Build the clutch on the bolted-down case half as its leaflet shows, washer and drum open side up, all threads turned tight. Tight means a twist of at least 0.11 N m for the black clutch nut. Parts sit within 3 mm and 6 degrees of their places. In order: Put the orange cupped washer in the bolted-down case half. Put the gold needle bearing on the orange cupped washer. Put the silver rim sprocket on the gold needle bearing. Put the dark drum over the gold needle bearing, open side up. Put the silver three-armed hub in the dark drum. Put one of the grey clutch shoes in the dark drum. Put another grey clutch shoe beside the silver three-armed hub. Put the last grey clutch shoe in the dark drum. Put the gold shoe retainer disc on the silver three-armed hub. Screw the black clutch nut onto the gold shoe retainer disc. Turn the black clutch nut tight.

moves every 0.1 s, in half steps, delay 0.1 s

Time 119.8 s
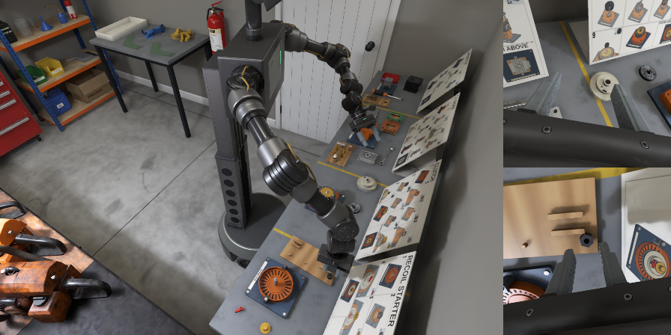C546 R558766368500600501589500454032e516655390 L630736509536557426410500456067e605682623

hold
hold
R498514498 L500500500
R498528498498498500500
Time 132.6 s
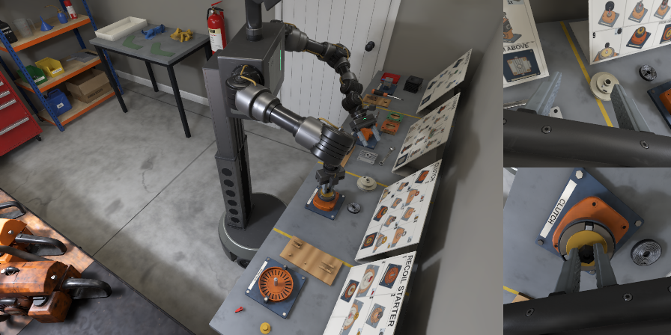C546 R570758457500600499600500509018e552651412 L630736509536557426410500456067e605682624

R500500500500620500500
R500500500500622500500
R500500500500620500500
R502500500500620500500e494512497
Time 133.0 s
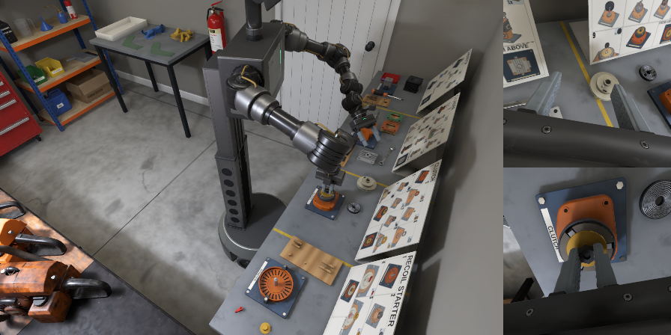C546 R570758457499600500568500427018e549655410 L630736509536557426410500456067e605682624

R502500500500620500500
R502500500500620500500
R502500500498620500500
R502500500498620500500
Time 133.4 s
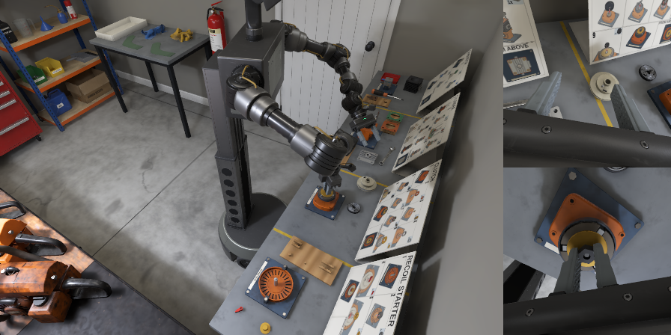C546 R570758457499600500505500400018e547658409 L630736509536557426410500456067e605682624

R502500500500620500500e494512499
R502500500500620500500
R502500500498620500500
R502500498498620500500
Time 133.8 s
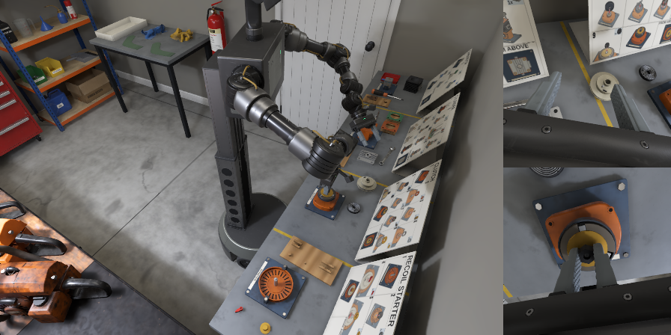C546 R570758457499600501424500435018e546661409 L630736509536557426410500456067e605682624

R502500498498620500500
R502500498498620500500e494510497
R502500498498620500500
R502500498498620500500
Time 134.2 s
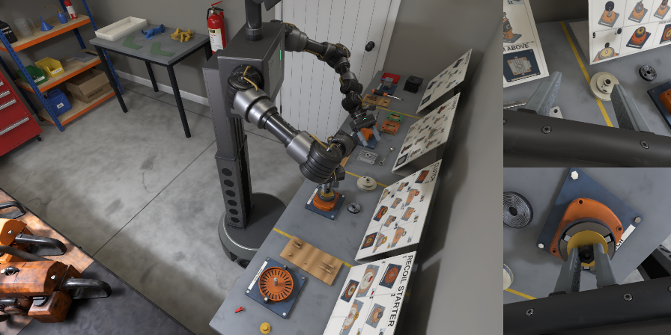C546 R570758457500600501400500499018e544664408 L630736509536557426410500456067e605682624

R502500498498620500500e500502500
R500500498500620500500e506490503
R500500498498620500500
R500500498498620500500
